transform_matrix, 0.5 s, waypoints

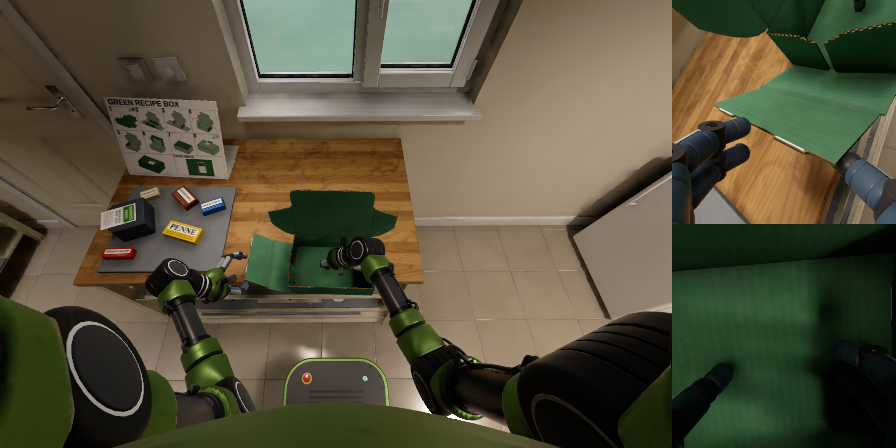R 465 -21 841, 17 -3 -98, -2 -100 3, 80, tips 0 -49 145, 12 47 147, -12 48 147. L 429 282 925, 66 -44 -61, -75 -33 -58, 54, tips 0 37 145, 12 -34 147, -12 -34 146. Base. Head 0 60. Camera 95 0 1772, 50 0 -86, 0 -100 0
right matrix: 0.984 -0.024 0.174 0.465 -0.019 -0.999 -0.033 -0.021 0.175 0.030 -0.984 0.841; gripper: 0.080; thumb: 0.000 -0.049 0.145; index: 0.012 0.047 0.147; middle: -0.012 0.048 0.147
left matrix: -0.056 -0.746 0.663 0.429 -0.836 -0.328 -0.440 0.282 0.546 -0.579 -0.605 0.925; gripper: 0.054; thumb: 0.000 0.037 0.145; index: 0.012 -0.034 0.147; middle: -0.012 -0.034 0.146
base: 0.000 0.000 0.000
head: -0.001 1.046

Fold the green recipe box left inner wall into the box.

right matrix: 0.985 -0.025 0.168 0.463 -0.015 -0.998 -0.060 -0.022 0.169 0.057 -0.984 0.828; gripper: 0.085; thumb: 0.000 -0.055 0.146; middle: -0.012 0.047 0.147
left matrix: 0.296 -0.711 0.638 0.437 -0.655 -0.637 -0.406 0.254 0.695 -0.298 -0.654 0.953; gripper: 0.052; thumb: 0.000 0.035 0.145; middle: -0.012 -0.035 0.146
base: 0.000 -0.001 0.000
head: -0.003 1.046
